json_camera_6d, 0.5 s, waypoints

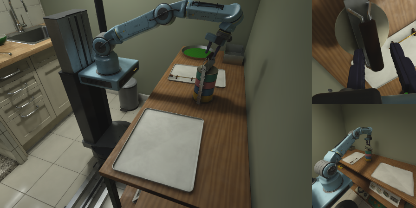R 304 -262 948, -28 79 55, -79 -51 33, 34. Camera 659, 0 -79 -61
{"arm": {"position": [0.304, -0.262, 0.948], "rotation": [-0.537, 0.344, -0.770, -0.795, -0.513, 0.325], "gripper": 0.034}}

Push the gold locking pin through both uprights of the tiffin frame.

{"arm": {"position": [0.289, -0.294, 0.949], "rotation": [-0.420, 0.395, -0.817, -0.872, -0.425, 0.243], "gripper": 0.031}}
